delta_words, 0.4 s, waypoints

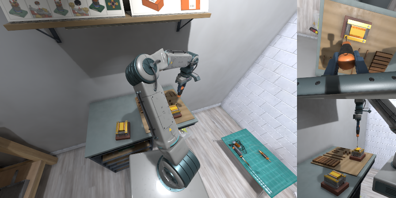R 234 481 543, 0 100 0, -81 0 -59, 31. Base. Camera 749, 0 73 68, 100 0 0

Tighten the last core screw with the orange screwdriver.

R right 1 up 1 ccw 51 close 10 B500500500
